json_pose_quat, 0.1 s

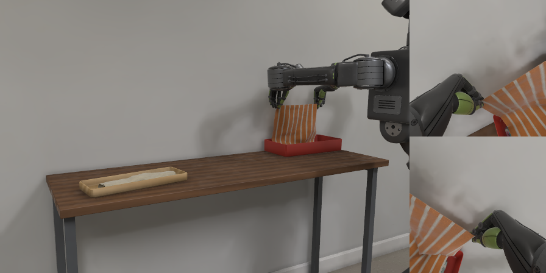R 663 -162 221, 28 0 -96, 96 -1 28, 0, tips 14 44 125, 27 49 125, 4 49 125, -13 47 122, -27 49 109. L 659 97 232, 28 0 -96, -96 -2 -28, 0, tips 14 -41 125, 20 -50 125, 4 -48 126, -13 -47 122, -28 -49 109. Base. Camera -851 1285 376, 88 -45 -16, -46 -89 0
{"right": {"position": [0.663, -0.162, 0.221], "rotation": [0.099, 0.702, 0.698, 0.098], "gripper": 0.000, "thumb": [0.014, 0.044, 0.125], "index": [0.027, 0.049, 0.125], "middle": [0.004, 0.049, 0.125], "ring": [-0.013, 0.047, 0.122], "little": [-0.027, 0.049, 0.109]}, "left": {"position": [0.659, 0.097, 0.232], "rotation": [0.099, -0.705, 0.695, -0.103], "gripper": 0.000, "thumb": [0.014, -0.041, 0.125], "index": [0.020, -0.050, 0.125], "middle": [0.004, -0.048, 0.126], "ring": [-0.013, -0.047, 0.122], "little": [-0.028, -0.049, 0.109]}, "base": [0.000, 0.000, 0.000]}

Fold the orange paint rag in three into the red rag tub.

{"right": {"position": [0.655, -0.162, 0.213], "rotation": [0.089, 0.704, 0.699, 0.091], "thumb": [0.018, 0.070, 0.114], "index": [0.019, 0.035, 0.119], "middle": [0.005, 0.042, 0.122]}, "left": {"position": [0.653, 0.098, 0.223], "rotation": [0.090, -0.709, 0.693, -0.096], "thumb": [0.018, -0.067, 0.114], "index": [0.019, -0.036, 0.120], "middle": [0.005, -0.041, 0.122], "little": [-0.028, -0.050, 0.109]}}
